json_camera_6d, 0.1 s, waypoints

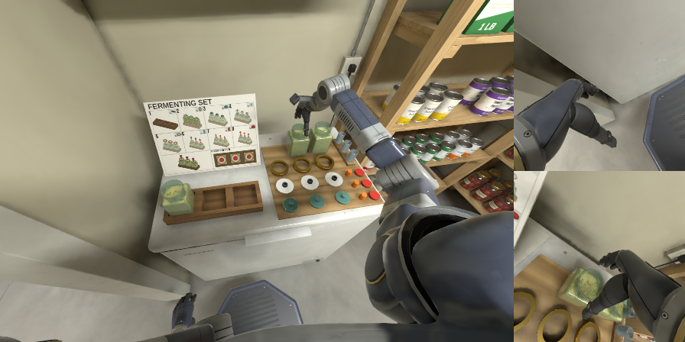R 187 -194 748, 0 62 79, -16 -77 61, 96, tips 15 -13 123, 21 105 124, 4 106 126, -13 107 121, -27 102 104. L -264 595 755, 0 62 79, 24 76 -60, 96, tips 15 12 123, 21 -106 124, 4 -106 125, -13 -107 122, -28 -104 102. Base. Head -14 52. Camera 1482, 0 -62 -79
{"right": {"position": [0.187, -0.194, 0.748], "rotation": [-0.987, 0.130, -0.099, -0.163, -0.775, 0.611], "gripper": 0.096, "thumb": [0.015, -0.013, 0.123], "index": [0.021, 0.105, 0.124], "middle": [0.004, 0.106, 0.126], "ring": [-0.013, 0.107, 0.121], "little": [-0.027, 0.102, 0.104]}, "left": {"position": [-0.264, 0.595, 0.755], "rotation": [0.971, -0.187, 0.151, 0.240, 0.764, -0.599], "gripper": 0.096, "thumb": [0.015, 0.012, 0.123], "index": [0.021, -0.106, 0.124], "middle": [0.004, -0.106, 0.125], "ring": [-0.013, -0.107, 0.122], "little": [-0.028, -0.104, 0.102]}, "base": [0.000, 0.000, 0.000], "head": [-0.250, 0.901]}

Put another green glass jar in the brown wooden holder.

{"right": {"position": [0.186, -0.189, 0.756], "rotation": [-0.987, 0.131, -0.096, -0.162, -0.776, 0.610], "gripper": 0.096, "thumb": [0.015, -0.013, 0.123], "index": [0.021, 0.105, 0.124], "middle": [0.004, 0.106, 0.126], "ring": [-0.013, 0.106, 0.122], "little": [-0.027, 0.106, 0.102]}, "left": {"position": [-0.264, 0.595, 0.755], "rotation": [0.969, -0.195, 0.151, 0.247, 0.759, -0.602], "gripper": 0.096, "thumb": [0.015, 0.012, 0.123], "index": [0.021, -0.106, 0.124], "middle": [0.004, -0.106, 0.125], "ring": [-0.013, -0.107, 0.122], "little": [-0.028, -0.104, 0.102]}, "base": [0.000, 0.000, 0.001], "head": [-0.233, 0.887]}
